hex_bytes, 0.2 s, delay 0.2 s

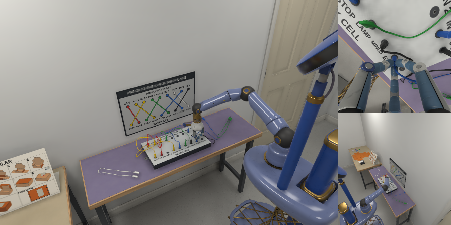R 144 1072 1218, 0 100 0, 57 0 82, 4, tips 0 -11 145, 9 5 145, -8 4 145. Base. Camera 1157, -3 57 82, 100 6 0

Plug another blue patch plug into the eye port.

7FF7FB791800800800CA58008107F38008008008117F57FE800800800
